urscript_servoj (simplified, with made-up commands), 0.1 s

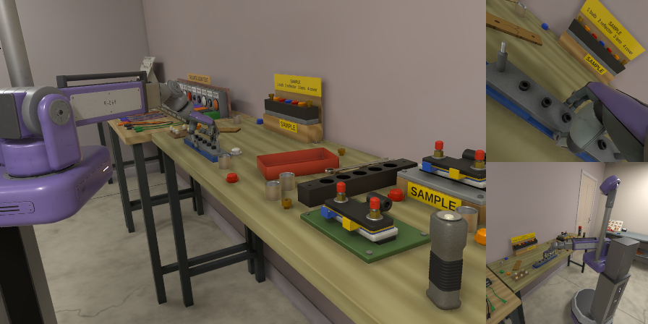R joints -67 86 62 -27 -59 51, 359 562 29, 0 2 -100, 91 42 0, 46, tips 15 16 122, 23 77 123, 5 77 123, -8 28 64, -17 31 56. Torso joints 668. Base. Camera 540 -893 387, -3 96 -29, 100 1 -8
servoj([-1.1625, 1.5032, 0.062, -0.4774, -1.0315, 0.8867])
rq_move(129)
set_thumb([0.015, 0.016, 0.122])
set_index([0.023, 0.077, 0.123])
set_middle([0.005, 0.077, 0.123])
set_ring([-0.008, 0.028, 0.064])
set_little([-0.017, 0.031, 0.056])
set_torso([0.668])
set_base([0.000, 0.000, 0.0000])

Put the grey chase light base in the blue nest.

servoj([-1.1625, 1.4985, 0.061, -0.4785, -1.0280, 0.8888])
rq_move(170)
set_thumb([0.017, 0.053, 0.109])
set_index([0.022, 0.058, 0.120])
set_middle([0.005, 0.056, 0.117])
set_ring([-0.008, 0.028, 0.063])
set_little([-0.017, 0.031, 0.057])
